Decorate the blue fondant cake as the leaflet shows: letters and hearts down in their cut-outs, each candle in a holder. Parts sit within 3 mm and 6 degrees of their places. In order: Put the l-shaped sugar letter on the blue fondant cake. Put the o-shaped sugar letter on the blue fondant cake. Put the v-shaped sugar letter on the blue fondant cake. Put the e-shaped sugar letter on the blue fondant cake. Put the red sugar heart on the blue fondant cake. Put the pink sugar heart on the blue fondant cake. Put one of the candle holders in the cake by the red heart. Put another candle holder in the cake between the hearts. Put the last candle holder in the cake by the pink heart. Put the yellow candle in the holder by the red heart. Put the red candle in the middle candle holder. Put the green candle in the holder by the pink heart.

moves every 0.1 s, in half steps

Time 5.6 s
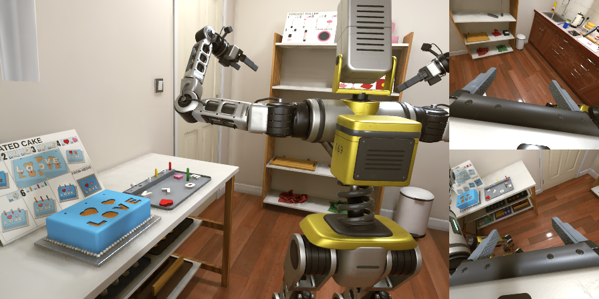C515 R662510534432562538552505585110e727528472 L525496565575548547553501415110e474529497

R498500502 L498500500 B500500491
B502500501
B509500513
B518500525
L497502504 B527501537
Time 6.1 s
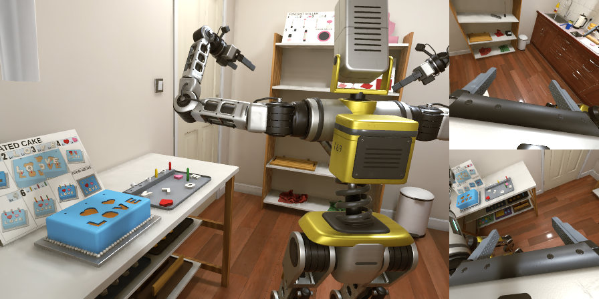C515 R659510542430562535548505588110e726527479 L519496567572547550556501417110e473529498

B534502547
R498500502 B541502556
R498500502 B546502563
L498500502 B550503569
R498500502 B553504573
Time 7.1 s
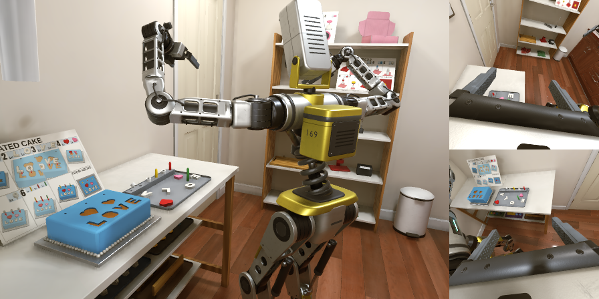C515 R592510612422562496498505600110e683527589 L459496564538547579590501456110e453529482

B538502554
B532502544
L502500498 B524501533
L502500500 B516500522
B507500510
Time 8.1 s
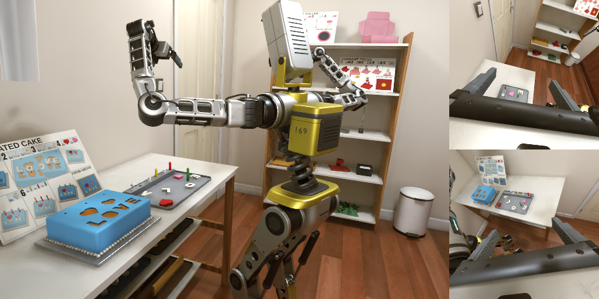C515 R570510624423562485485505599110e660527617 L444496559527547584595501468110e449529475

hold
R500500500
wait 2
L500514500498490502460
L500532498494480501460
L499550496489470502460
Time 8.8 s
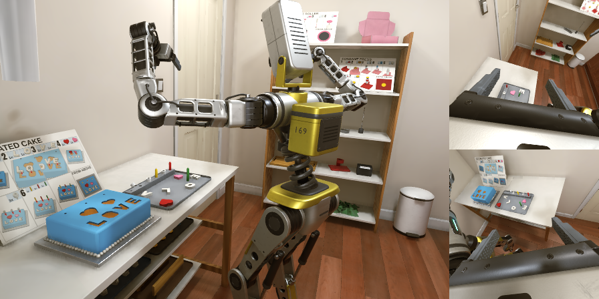C515 R570510624423562485485505599110e660527617 L444500559521550584597501476080e450530472

L499566496487460501479
L499586494485454501500
L498602491484450501500
L498610491482446498500
L499610494483446494500
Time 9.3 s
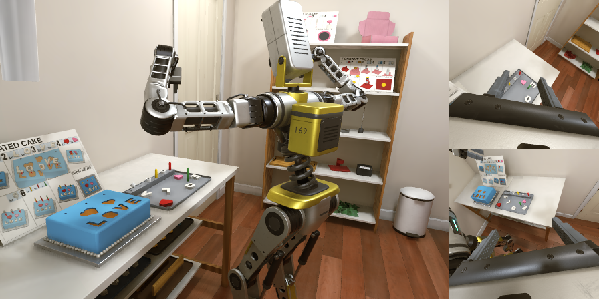C515 R570510624423562485485505599110e660527617 L444524557483562577598501521059e457531455

L499608494483448492500
L500608492483446492500
L500608492485446493500
L500608492488446491500
L500608492488446487500
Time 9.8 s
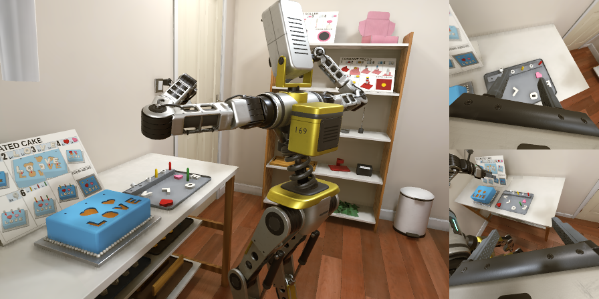C515 R570510624423562485485505599110e660527617 L444555555455574551575501566059e455536460

L499608494488446487500
L499608494489446485500e483544562
L501610494491444484500e488546557
L501610494493446484500
L501608494495446485500
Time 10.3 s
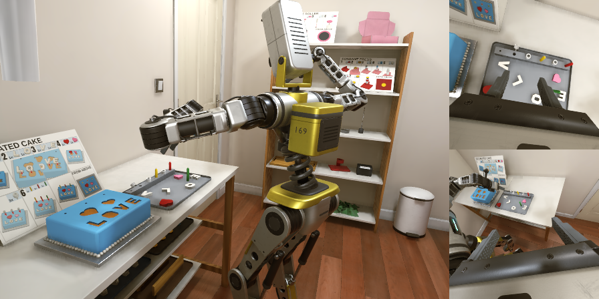C515 R570510624423562485485505599110e660527617 L444585553449584518533500594059e451549475

L501608494497446483500
L503606496497448483500
L503590496499454485500
L502570498501462488500
L500550498502472490500
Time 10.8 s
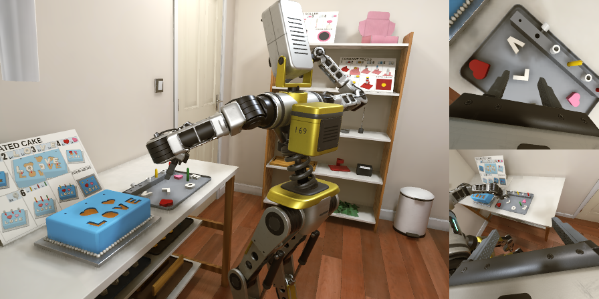C515 R570510624423562485485505599110e660527617 L444612552459591494487500599059e454562484

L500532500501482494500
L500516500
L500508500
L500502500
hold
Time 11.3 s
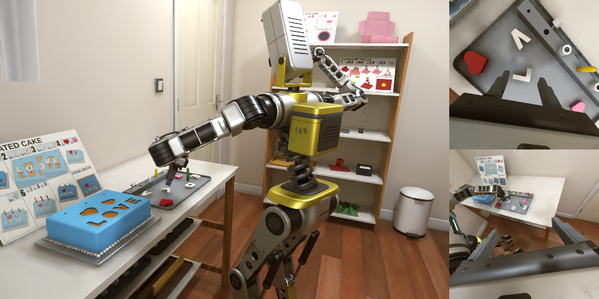C515 R570510624423562485485505599110e660527617 L444617552462592492479500598059e455564485

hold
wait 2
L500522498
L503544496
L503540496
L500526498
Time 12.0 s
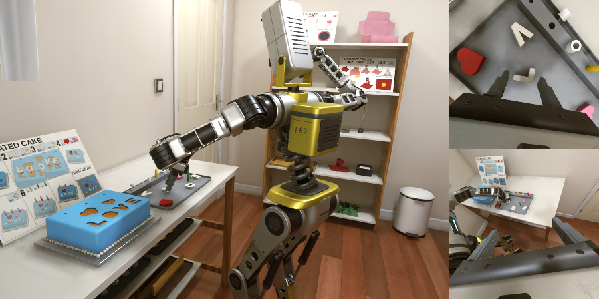C515 R570510624423562485485505599110e660527617 L445623552462592492479500598059e456566485

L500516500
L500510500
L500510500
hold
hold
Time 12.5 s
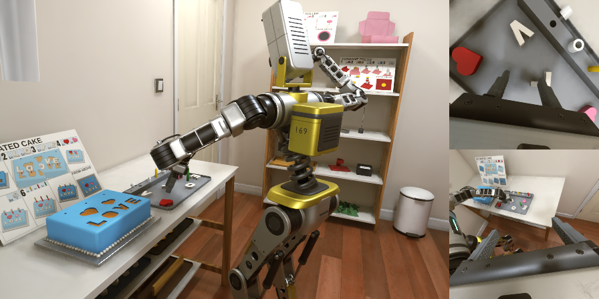C515 R570510624423562485485505599110e660527617 L444624552461592493479499598059e456567485

L500492498
L499478504498498498500
L496470530498490500500
L493474552498482500500
L494492546498480500500
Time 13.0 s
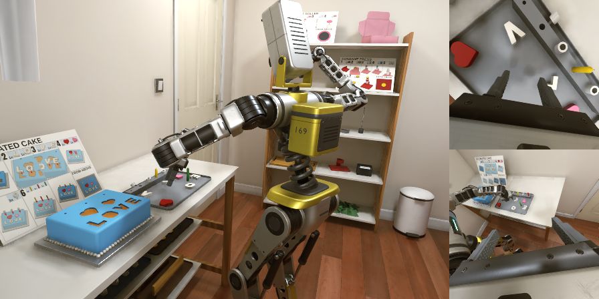C515 R570510624423562485485505599110e660528617 L443619559463592488470501595059e456567492

L496508528500484500500e502504537
L498510512500492500500
L500506502
hold
L500502500
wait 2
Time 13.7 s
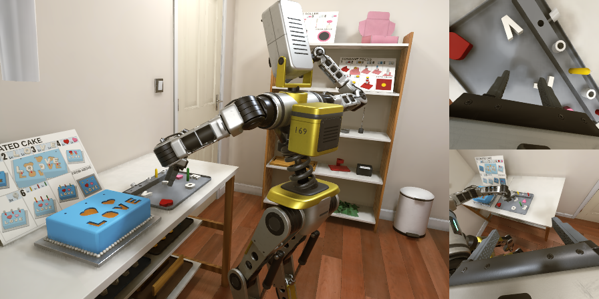C515 R570510624423562485485505599110e659528617 L443621561464592485465501594059e456568498

hold
L497490526502498500500e495484525
L491480553502496500500e495478552
L490486559
L492500547500498500500
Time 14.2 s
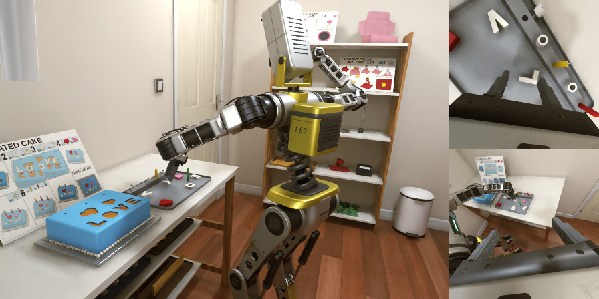C515 R570510624423562485485505599110e660527617 L441619572464592485463501593059e456565506

L494506527
L498506510
L500504500
hold
hold
hold
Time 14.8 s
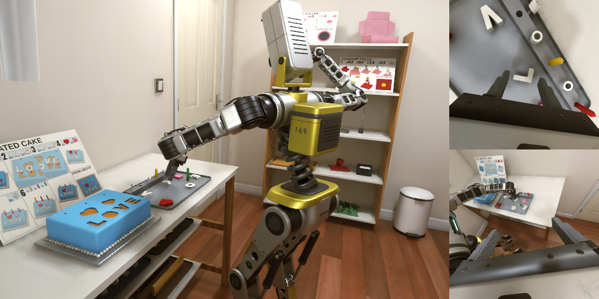C515 R570510624423562485485505599110e660527617 L441620574464592485463500593059e457566510

L500512500
L500522500
L500524500
L500520500
L500514500
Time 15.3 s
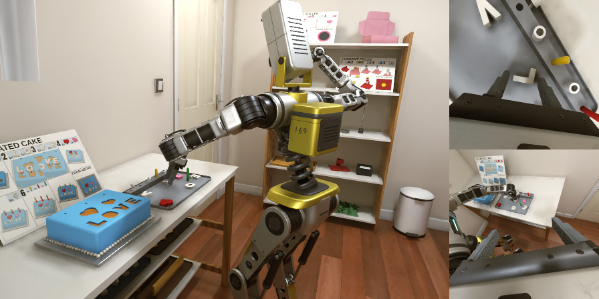C515 R570510624423562485485505599110e660527617 L441625574464592486463500593059e458567510

L500510500
hold
hold
hold
L500500500502498500460
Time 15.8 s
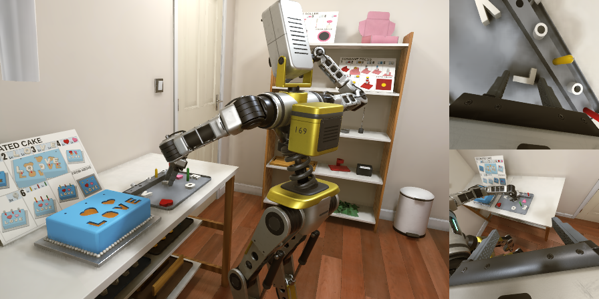C515 R570510624423562485485505599110e660527617 L441626574464592486463500593059e458568510

L500500500502498500460
L500500500500500500460
L500500500500500500490
L500500500500500500490
L500500500500500500490
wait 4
L500488500
L499474494500502500500
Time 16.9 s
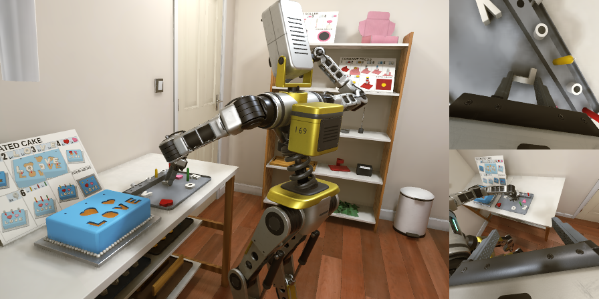C515 R570510624423562485485505599110e660527617 L441625574464592486462499593043e458568510

L493466476500508500500
L489464455500518500500
L483464433498528500500
L481466416498536500500
L478468410500544500500
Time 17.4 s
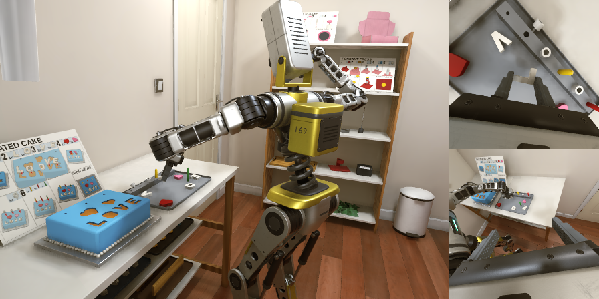C515 R570510624423562485485505599110e660527617 L438615559461592493482500598043e453561491

L479470408500548500500
L479472408498548500500
L478472410498548498500
L479474408500550498500
L479476408500550500500
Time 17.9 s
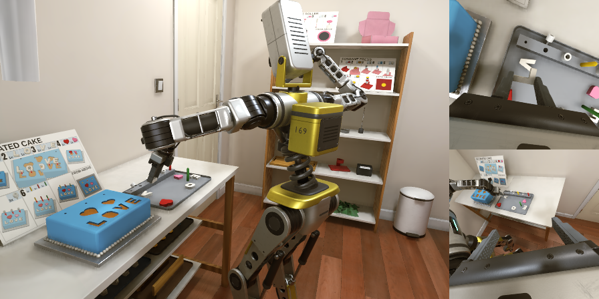C515 R570510624423562485485505599110e660527617 L432607534463592512529500596043e457542457

L477476405500550500500
L477478405498550498500
L479478408500548500500
L480480410500548500500e561434454
L479480414500546500500
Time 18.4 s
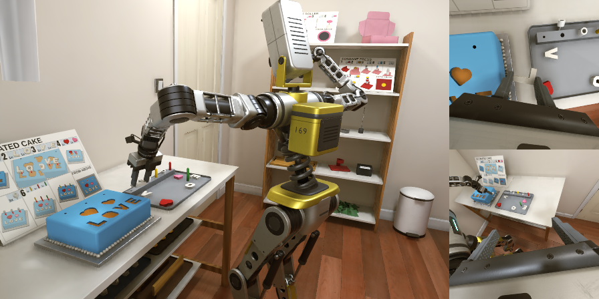C515 R570510624423562485485505599110e660528617 L426601508473592527569500572043e474519437

L479482418500544500500
L479484416500546500500e540490474
L480484412500548500500
L481486408500550500500
L481488408498550500500
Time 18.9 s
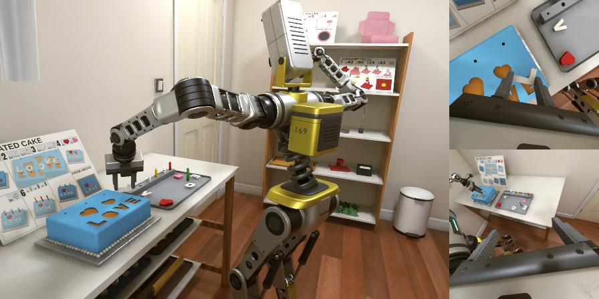C515 R570510624423562485485505599110e660527617 L420597483487592536593499536043e484515430

L481488408500552500500
L479490406500552500500
L479494404500552500500
L479500404498550500500
L480506412498546502500
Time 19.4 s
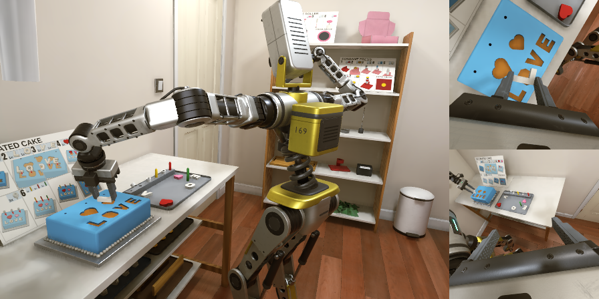C515 R570510624423562485485505599110e660527617 L415594457505592539599499489043e481522431

L484514429498542502500
L490518451498532500500
L493522474498522500500
L496520491498512502500
L500512498
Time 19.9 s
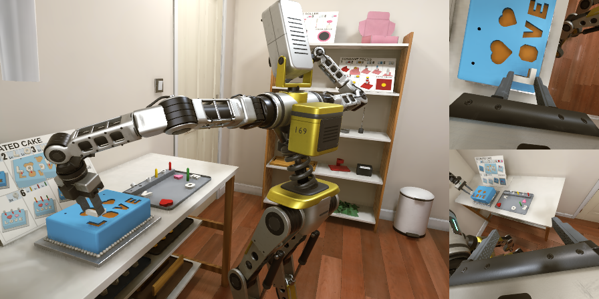C515 R570510624423562485485505599110e660527617 L412599445515592535593499463043e472527437

L500504498500500500500
hold
hold
hold
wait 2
L502518500
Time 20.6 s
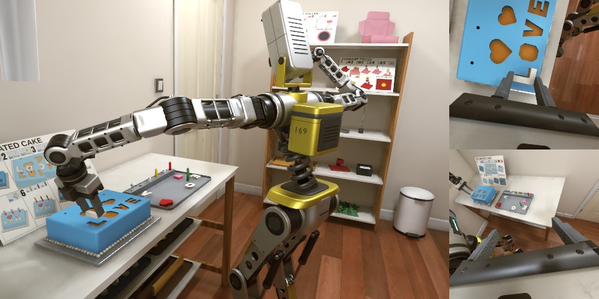C515 R570510624423562485485505599110e660527617 L412599445515592535593499463043e472527437

L502532498502498500500
L500528498
L500516500500500500500
L500510500
L500508498
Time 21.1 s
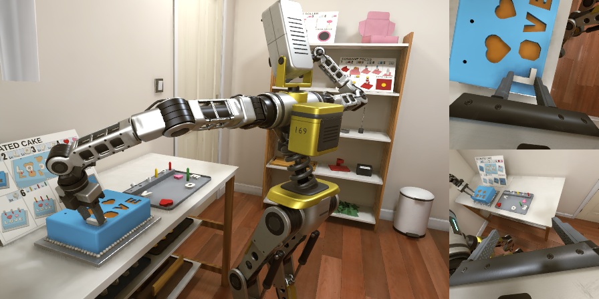C515 R570510624423562485485505599110e660527617 L413605445514592536593500464043e471528439

L500506500
L500504500
hold
L500502500
hold
hold
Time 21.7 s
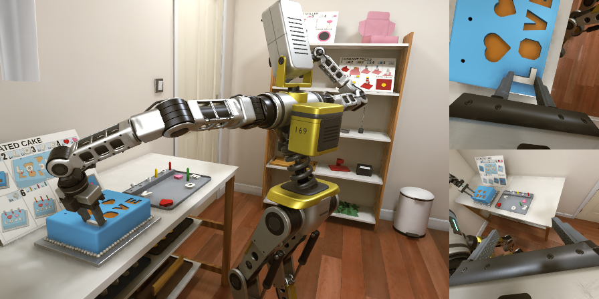C515 R570510624423562485485505599110e660527617 L413606445515592536593499464043e470529439

L500500500500500500516
hold
hold
hold
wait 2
L502488502
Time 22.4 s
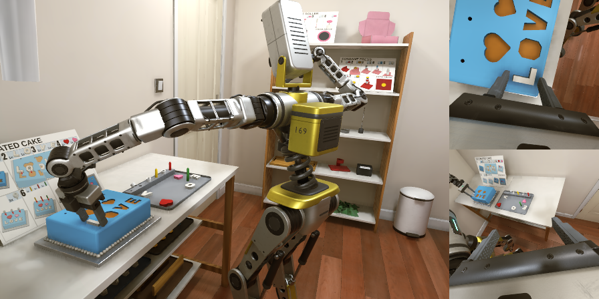C515 R570510624423562485485505599110e660527617 L413606445515592536593499464059e470529439

L503476507
L511474525500494500500
L522478550502486500500e540482467
L532484572502478500500
L537490586502474498500
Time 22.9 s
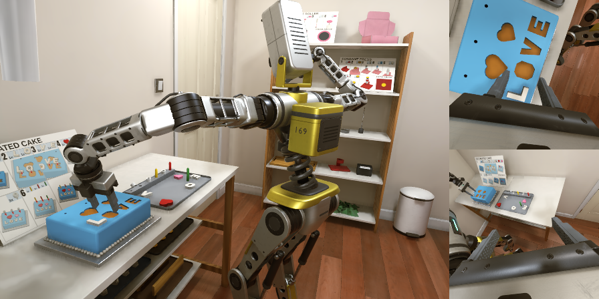C515 R570510624423562485485505599110e660528617 L418601458510592538597500476059e479524433

L540494592502474498500
L540498592502474498500
L540500592502472498500
L540502592502472500500
L541504595502474500500e506486499
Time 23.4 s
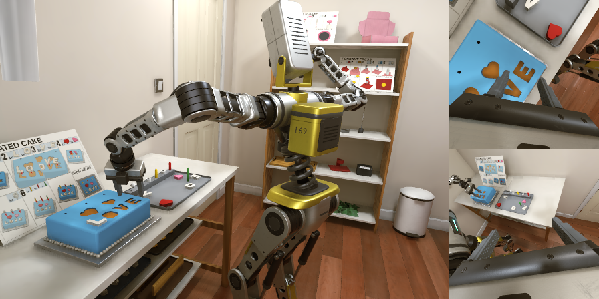C515 R570510624423562485485505599110e660528617 L429600483499591540600500501059e485517430

L541504595504474501500e497490504
L540504592504472499500e485490511
L540506592502472498500e476492515
L540508592502472500500
L540510592502472500500
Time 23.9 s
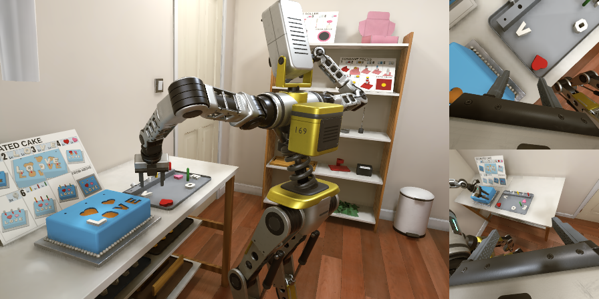C515 R570510624423562485485505599110e660527617 L440602509489591541596500527059e480515433

L540512590502472498500
L540512592502472500500
L538512592502472500500
L536512591502472500500
L536514589502472502500
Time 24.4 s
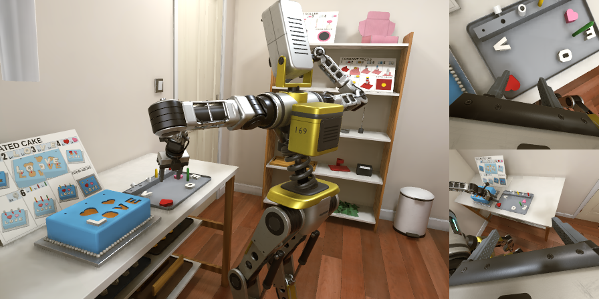C515 R570510624423562485485505599110e660527617 L451606535478590538587500550059e465530444

L538516590502470502500
L538518590502472500500
L538520590502472502500e461584608
L538526590502472502500
L537530586502472502500
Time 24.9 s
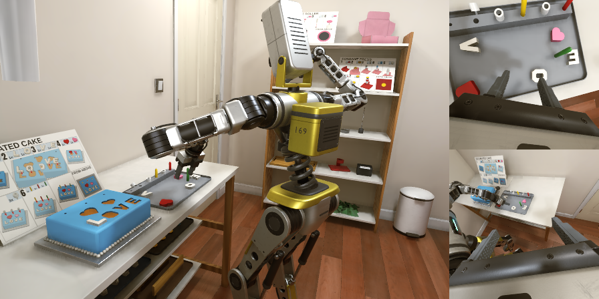C515 R570510624423562485485505599110e660527617 L462612560467589532570500571059e453554472

L532532570502474500500
L524532552502476500500
L514530530502480502500
L506524511500486502500
L502516502500492500500
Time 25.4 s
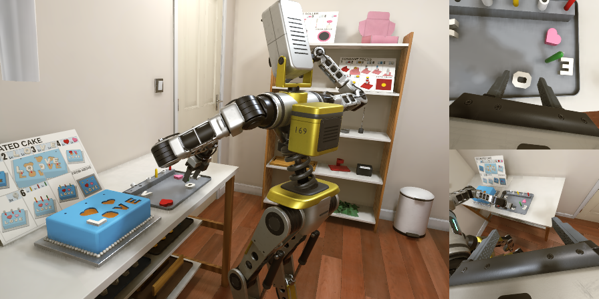C515 R570510624423562485485505599110e660527617 L466619570461588525555501583059e456567491

L500508500
hold
hold
hold
L498508498
L498516498
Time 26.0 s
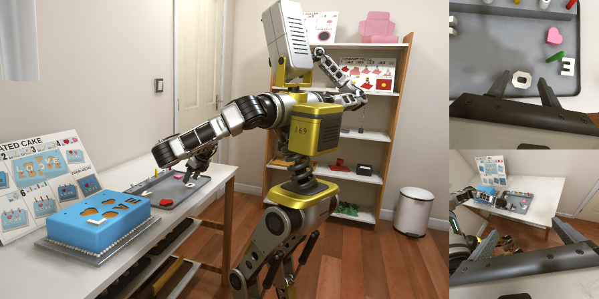C515 R570510624423562485485505599110e660527617 L466621570461588526555500584059e456567491

L498520498
L500520500
L502516500
L500510500
L500506500
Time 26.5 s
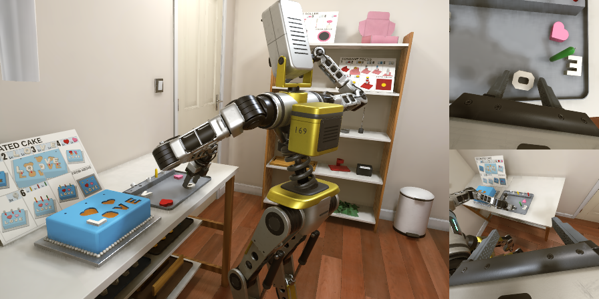C515 R570510624423562485485505599110e660527617 L466625569461588526555500584059e457569490

hold
hold
hold
L500500500500500500460
L500500500500500500460
L500500500500500500460
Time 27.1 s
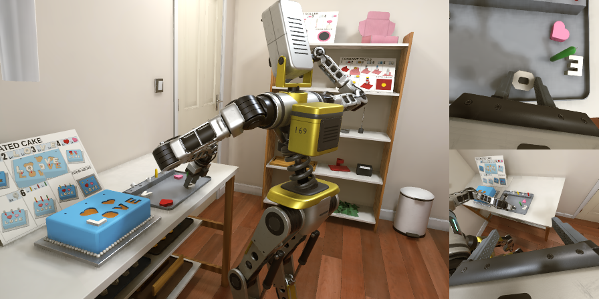C515 R570510624423562485485505599110e660527617 L466626569461588526555500584043e457569490

L500498500500500500490
L500498500500500500490
L500500500500500500490
hold
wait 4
L498486498
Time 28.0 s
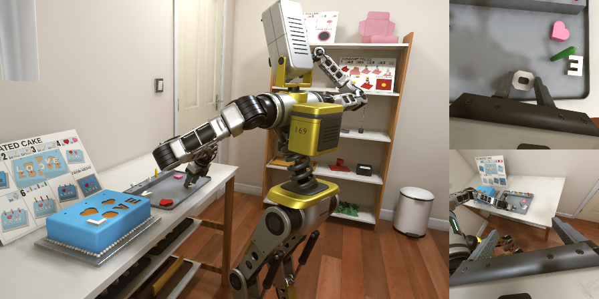C515 R570510624423562485485505599110e660527617 L466626569461588526555500584043e457569490

L497472493
L488466477500490500500
L480464459500480500500
L470464437500472500500e489468457
L466464421500464500500
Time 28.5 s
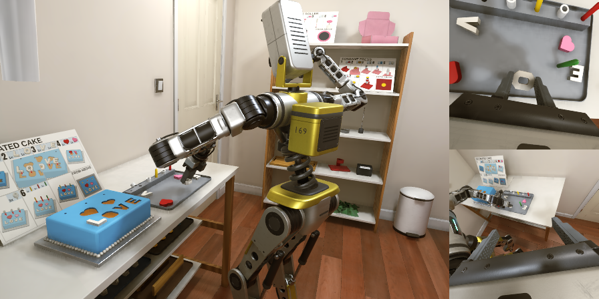C515 R570510624423562485485505599110e660527617 L462617560458588520543500590043e455564484

L463466414500462500500
L461470412500462500500
L459472412498462500500
L461474412498462500500
L461476412500462500500
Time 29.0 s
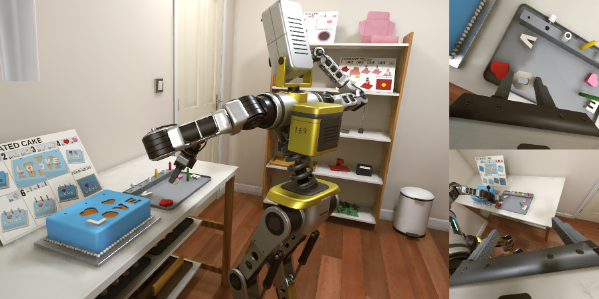C515 R570510624423562485485505599110e660527617 L451608536454588504508500600043e455552465

L461476412500462500500
L459476412498462500500
L461478412498462500500
L462480410500462500500
L462480410500462500500
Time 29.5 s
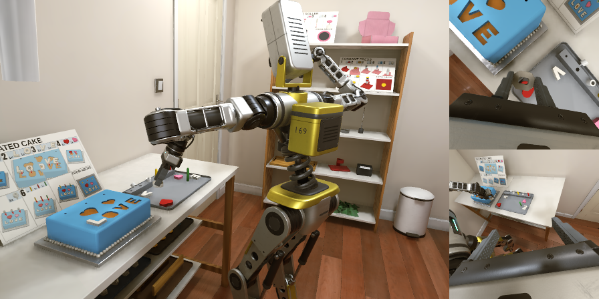C515 R570510624423562485485505599110e660527617 L440602511455589487472500596043e462535449

L459482412500462500500
L460484410500462500500
L462484410498462500500
L462486410498462500500e532464474
L460488410500462500500e532472476
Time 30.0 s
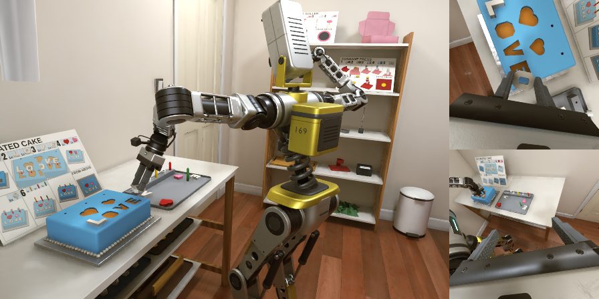C515 R570510624423562485485505599110e660527617 L430597486464589471439500579043e471520439

L460490410500462502500
L462496408498462502500
L463500413500462500500
L469508426500464500500
L477516444500464500500
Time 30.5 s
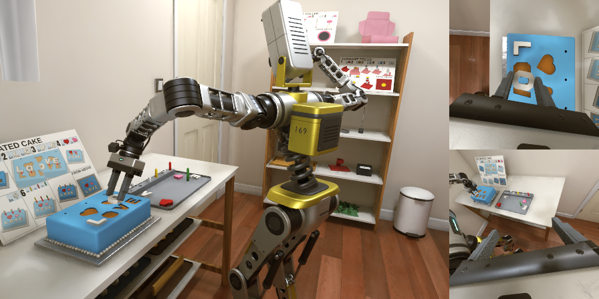C515 R570510624423562485485505599110e660527617 L419597462476589460414500552043e476516436

L486522468498472500500
L495522487498480500500
L499514496
L500506500
L500502500
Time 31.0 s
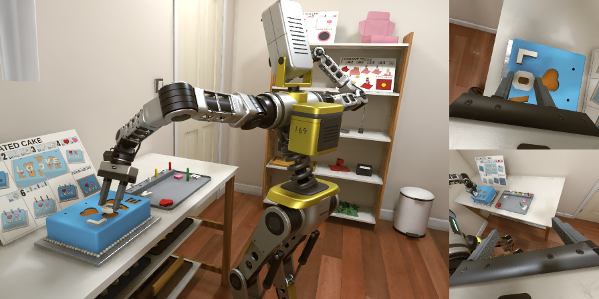C515 R570510624423562485485505599110e660527617 L418601458483588456407501537043e473518438

hold
hold
hold
L500506502
L500514502500498502500
L500516502
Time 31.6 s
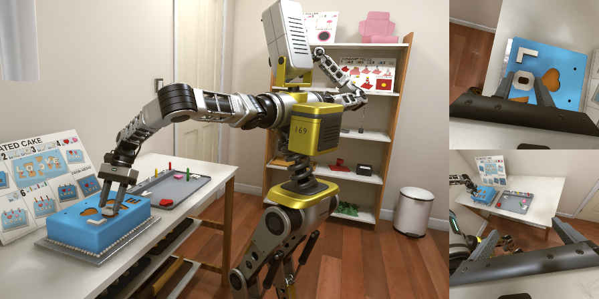C515 R570510624423562485485505599110e660527617 L418604458482588456407500537043e472519438

L500512500
L500510500
L500508500
L500506500
L500506500
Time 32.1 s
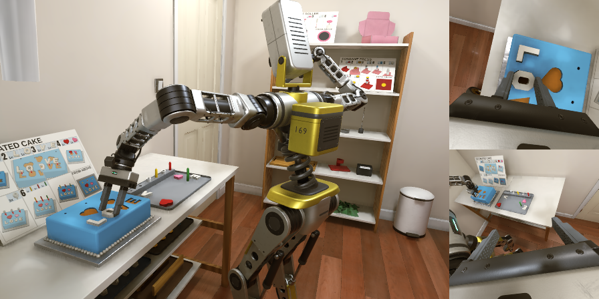C515 R570510624423562485485505599110e660527617 L418606458482588456407500537043e471520439

hold
hold
hold
L500500500500500500516
hold
hold
